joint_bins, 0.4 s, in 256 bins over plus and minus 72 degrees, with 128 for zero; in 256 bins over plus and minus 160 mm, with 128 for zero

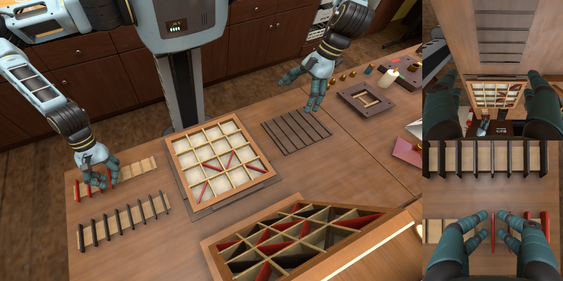R joints 94 100 -119 123 -118 50 -57, 401 -412 36, 39 0 -92, 0 -100 0, 14, tips 19 -15 131, 19 15 131, -19 16 131, -19 -15 131. L joints 105 67 -105 109 -71 76 39, 448 231 172, 0 -30 -95, 100 0 0, 112, tips 19 66 131, 19 -66 131, -19 -66 131, -19 66 131. Torso joints 679. Base. Camera 767 -214 622, -51 22 -83, 42 91 -1

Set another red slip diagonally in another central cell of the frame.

128 128 128 128 128 128 128 19 128 132 128 128 124 128 128 124 128 128 132 128 128 128 128 128 128 128 128 255 128 128 128 128 128 128 128 128 128 128 128 128 128 128 128 128
